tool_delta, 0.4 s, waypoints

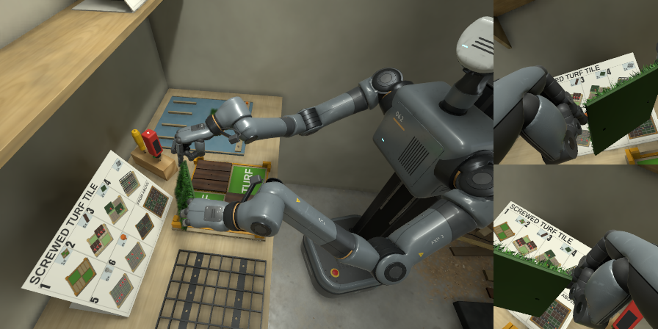R -197 583 492, -38 88 -30, -90 -42 -10, 0, tips 23 44 81, 24 50 125, 6 44 75, -13 40 67. L -139 588 321, -43 84 34, 90 43 10, 0, tips 23 -44 80, 24 -49 124, 6 -44 75, -13 -40 67. Base. Camera 1726, 0 77 63, 100 0 0

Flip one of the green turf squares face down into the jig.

R504499499501500498500t500500500i500501499m500500500r500499500 L504501500499501500500t500500500i501494501m500500500r500501500 B504500492
